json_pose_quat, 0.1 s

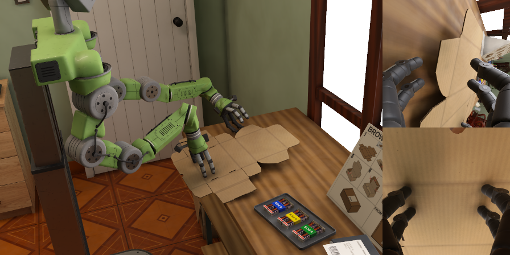R 464 -24 796, 19 1 -98, -6 100 0, 101, tips 19 -58 146, 18 59 146, -18 58 146, -18 -58 146. L 710 175 840, 43 -74 -52, 9 -53 84, 69, tips 18 43 147, 18 -42 146, -18 -43 147, -18 43 147. Base. Camera 39 -1624 1842, 21 86 -46, 96 -28 -8
{"right": {"position": [0.464, -0.024, 0.796], "rotation": [0.097, -0.029, 0.995, 0.002], "gripper": 0.101, "thumb": [0.019, -0.058, 0.146], "index": [0.018, 0.059, 0.146], "middle": [-0.018, 0.058, 0.146], "ring": [-0.018, -0.058, 0.146]}, "left": {"position": [0.710, 0.175, 0.840], "rotation": [0.461, 0.858, 0.145, 0.172], "gripper": 0.069, "thumb": [0.018, 0.043, 0.147], "index": [0.018, -0.042, 0.146], "middle": [-0.018, -0.043, 0.147], "ring": [-0.018, 0.043, 0.147]}, "base": [0.000, 0.000, 0.000]}

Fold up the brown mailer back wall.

{"right": {"position": [0.464, -0.024, 0.792], "rotation": [0.127, -0.028, 0.991, 0.004], "gripper": 0.100, "thumb": [0.018, -0.058, 0.146], "index": [0.018, 0.057, 0.147]}, "left": {"position": [0.710, 0.169, 0.835], "rotation": [0.459, 0.857, 0.156, 0.176], "gripper": 0.070, "index": [0.018, -0.043, 0.147]}}
